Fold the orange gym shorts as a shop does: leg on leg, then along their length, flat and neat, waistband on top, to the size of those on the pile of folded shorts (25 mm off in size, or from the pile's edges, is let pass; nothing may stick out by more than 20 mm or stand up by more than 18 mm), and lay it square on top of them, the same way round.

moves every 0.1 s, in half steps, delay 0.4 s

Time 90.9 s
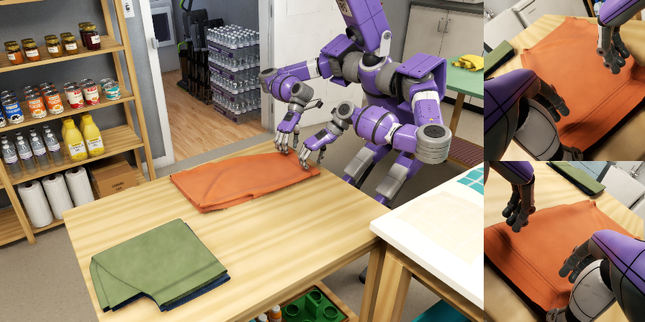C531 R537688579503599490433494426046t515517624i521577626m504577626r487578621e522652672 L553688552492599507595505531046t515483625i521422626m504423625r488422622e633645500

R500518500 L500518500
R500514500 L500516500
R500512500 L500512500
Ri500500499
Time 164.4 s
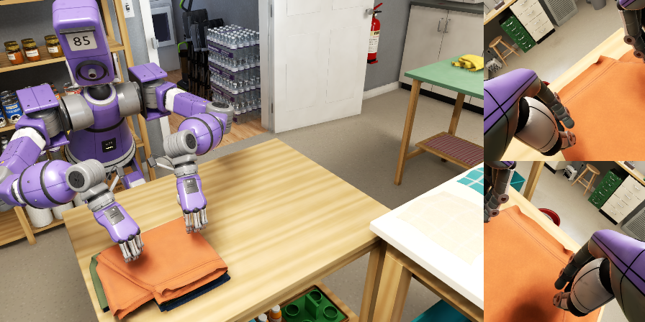C531 R428674424503600507573503432004t515537624i521556625m504556626r487557622e339643456 L459674445493600500462498592004t515463624i521444625m504444625r488443622e472638540

R512520488498498498500 L510522486
R509518491 L507518491
R505514493 L503514493
R505510493 L505510493
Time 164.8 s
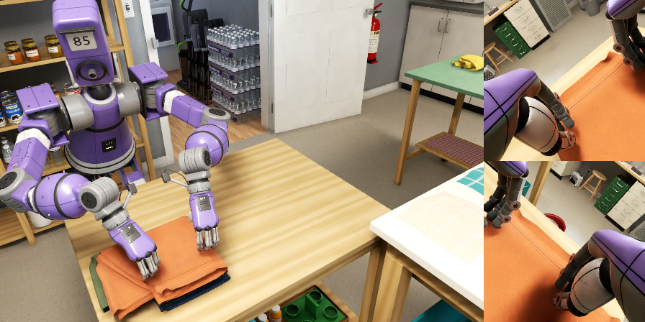C531 R436682420505600507576501435004t515537624i521556625m504556626r487557622e346646458 L465682438492600498467499594004t515463624i521444625m504444625r488443622e469641537

R505506489 L507508491
R506504487 L508504489
R508502487m500501500 L508502487
R508502489 L508500487
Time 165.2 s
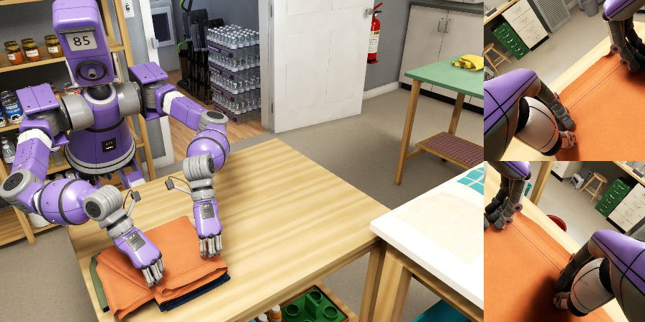C531 R438685418505600506576500435004t515537624i521556625m504556625r487557622e348647458 L467685436492600497467500594004t515463624i521444625m504444625r488443622e467642536

R508502487 L508502487
R508500489 L506502489m500499500
R507500491m500502501 L505500491
R505498493t501500500m500503501 L505496493i500499500
